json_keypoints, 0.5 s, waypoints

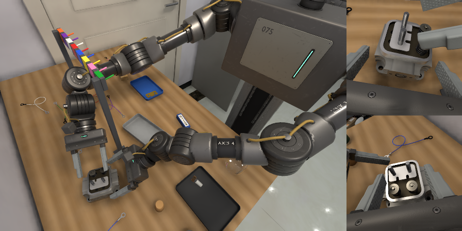R 741 -226 95, 41 73 -55, 87 -49 0, 64. L 708 -186 47, 73 -41 -55, -49 -87 0, 110. Base. Camera 753 79 622, -51 -40 -76, -67 74 6
{"right": {"points": [691.3, -313.8, 160.4, 704.2, -205.7, 94.8, 777.2, -246.8, 95.0]}, "left": {"points": [620.2, -137.0, 112.7, 676.0, -242.5, 46.6, 739.6, -129.2, 47.0]}, "base": [0.0, 0.0, 0.000]}

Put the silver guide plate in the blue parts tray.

{"right": {"points": [696.1, -293.2, 155.0, 709.1, -185.2, 89.4, 782.1, -226.2, 89.6]}, "left": {"points": [631.5, -142.9, 93.8, 694.2, -236.8, 28.6, 744.1, -147.8, 28.3]}, "base": [0.2, 0.0, 0.000]}
